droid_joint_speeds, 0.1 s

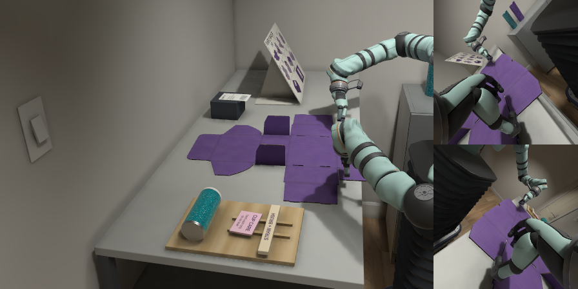R joints 39 83 -43 113 142 -66 -53, 390 -248 27, 0 15 -99, -3 99 15, 30, tips 13 10 91, 13 69 91, 5 37 63. L joints 43 57 -40 124 106 -70 -9, 378 95 27, 0 -14 -99, -4 99 -14, 31, tips 13 -10 91, 13 -69 91, 5 -37 62. Torso joints 222. Base. Camera 435 1306 666, 23 -88 -42, -97 -23 -5

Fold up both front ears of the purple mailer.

[-0.01, 0.01, 0.01, 0.02, 0.00, 0.01, 0.00, 0.62, 0.000, 0.000, 0.000, 0.000, 0.000, 0.000, 0.000, 0.000, 0.000, -0.03, 0.00, 0.00, 0.04, -0.04, 0.02, 0.01, 0.62, 0.000, 0.000, 0.000, 0.000, 0.000, 0.000, 0.000, 0.000, 0.000, 0.000, 0.000, 0.000, 0.00]
